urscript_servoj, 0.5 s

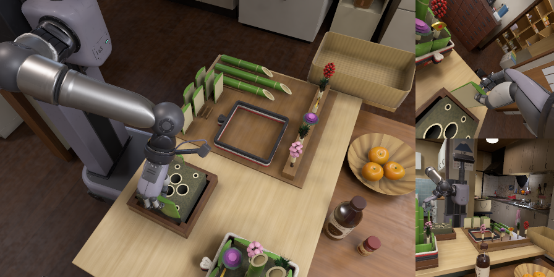R joints 142 41 18 87 97 83 -60, 499 -400 188, 0 0 -100, -14 -99 0, 6, tips 13 29 104, 20 49 105, 5 48 105, -9 35 47. Torso joints 737. Base. Camera 720 -624 851, -22 52 -83, 94 33 -4
servoj([2.4782, 0.7212, 0.3083, 1.5168, 1.6937, 1.4447, -1.0494])
rq_move(235)
set_thumb([0.013, 0.029, 0.104])
set_index([0.020, 0.049, 0.105])
set_middle([0.005, 0.048, 0.105])
set_ring([-0.009, 0.035, 0.047])
set_torso([0.737])
set_base([0.000, 0.000, 0.0000])

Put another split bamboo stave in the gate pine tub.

servoj([2.4507, 0.7273, 0.3022, 1.5276, 1.6771, 1.4138, -1.0236])
rq_move(255)
set_thumb([0.014, 0.042, 0.099])
set_index([0.019, 0.042, 0.102])
set_middle([0.004, 0.041, 0.102])
set_base([0.000, 0.000, -0.0001])
